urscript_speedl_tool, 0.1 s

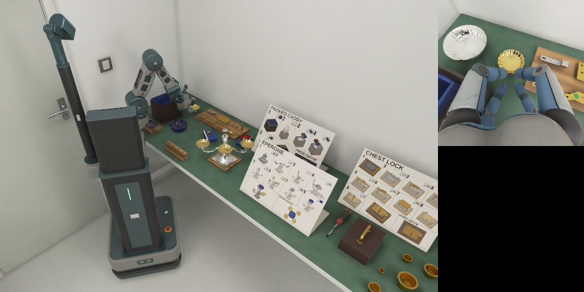R -206 1116 1880, 27 71 65, 46 50 -73, 28, tips 0 -24 158, 23 0 157, 0 23 157, -23 0 157. Base. Camera 2001, 0 62 79, 100 0 0

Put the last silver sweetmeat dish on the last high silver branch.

speedl(in_tool([-0.021, 0.020, 0.138, 0.00, 0.00, 0.00]), a=5)
rq_move(210)
set_thumb([0.000, 0.000, 0.000])
set_index([0.000, 0.000, 0.000])
set_middle([0.000, 0.000, 0.000])
set_ring([0.000, 0.000, 0.000])
set_base([0.000, 0.000, 0.00])
